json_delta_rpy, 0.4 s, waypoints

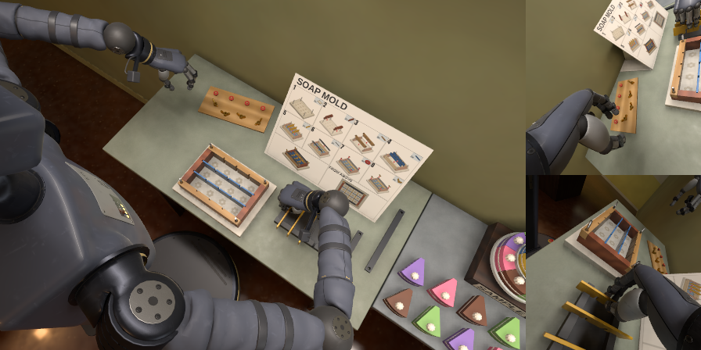R 462 -166 51, 0 0 -100, -23 97 0, 0, tips 15 37 124, 24 52 126, 6 52 125, -10 40 61, -21 40 55. L 441 301 202, 0 0 -100, -87 50 0, 37, tips 15 -21 125, 23 -72 126, 6 -73 125, -10 -40 66, -21 -39 60. Base. Camera 200 -334 1054, 25 28 -93, 75 -66 1

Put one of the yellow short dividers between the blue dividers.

{"right": {"position": {"x": -12.9, "y": 26.4, "z": 68.0}, "thumb": {"thumb_x": 1.1, "thumb_y": 11.5, "thumb_z": -3.8}, "index": {"index_x": -1.6, "index_y": -6.8, "index_z": -3.1}, "middle": {"middle_x": -0.4, "middle_y": -5.7, "middle_z": -2.9}, "ring": {"ring_x": 0.0, "ring_y": 1.0, "ring_z": -3.6}, "little": {"little_x": 0.0, "little_y": 0.1, "little_z": -2.3}}, "left": {"position": {"x": -0.1, "y": -0.2, "z": 0.1}, "thumb": {"thumb_x": 0.2, "thumb_y": -0.3, "thumb_z": 0.0}, "index": {"index_x": 0.0, "index_y": 0.1, "index_z": 0.0}, "middle": {"middle_x": 0.0, "middle_y": -0.1, "middle_z": 0.0}, "little": {"little_x": -0.7, "little_y": 0.0, "little_z": -0.7}}}
